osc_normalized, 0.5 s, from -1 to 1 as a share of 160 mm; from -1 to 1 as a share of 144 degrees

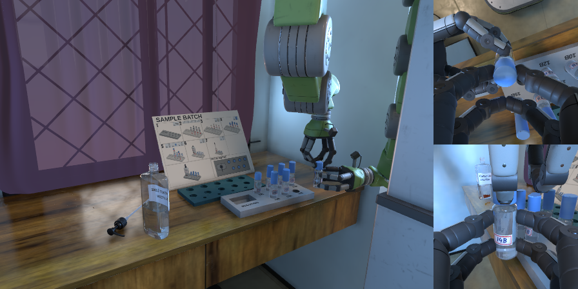R 316 -166 850, 35 94 0, 94 -35 0, 19, tips 18 -17 145, 18 17 145, -18 17 144, -18 -17 146. L 336 -165 900, 0 0 -100, 33 94 0, 16, tips 20 15 145, 18 -17 146, -18 -4 140, -18 5 141. Base. Camera -331 592 1206, 85 -47 -25, -48 -88 1

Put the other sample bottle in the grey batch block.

[0.000, 0.000, 0.000, 0.000, 0.000, 0.000, 0.94, 0.000, 0.000, 0.000, 0.000, 0.000, 0.000, 0.000, 0.000, 0.000, 0.000, 0.000, 0.000, -0.014, -0.031, 0.001, -0.001, 0.000, -0.112, 0.98, 0.000, 0.000, 0.000, 0.000, 0.000, 0.000, 0.000, 0.000, 0.000, 0.000, 0.000, 0.000, 0.000, 0.000, 0.000]
